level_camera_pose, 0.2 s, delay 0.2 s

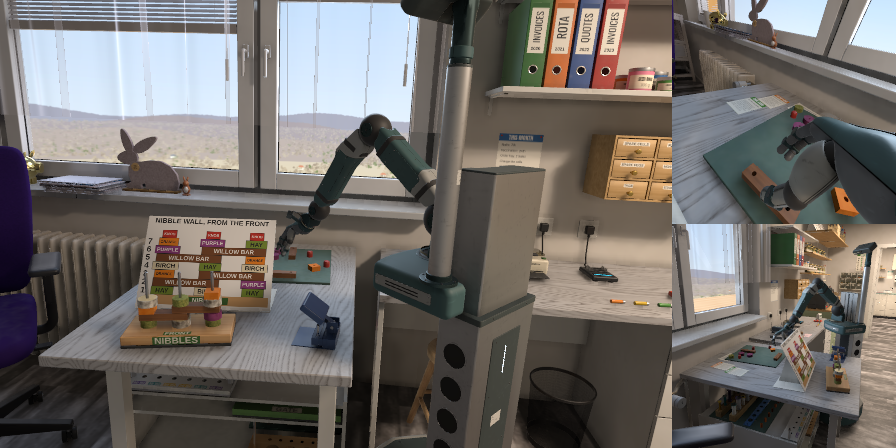R -183 474 1538, -44 89 -14, -30 0 96, 49, tips 15 15 124, 24 79 125, 6 79 125. Base. Camera 1341, 1 23 97, 100 -4 0
R454618635456589486470500596049t500500500i500500500m500500500 B500500500

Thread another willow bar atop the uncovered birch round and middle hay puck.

R454632636455589487472500596049t500499500
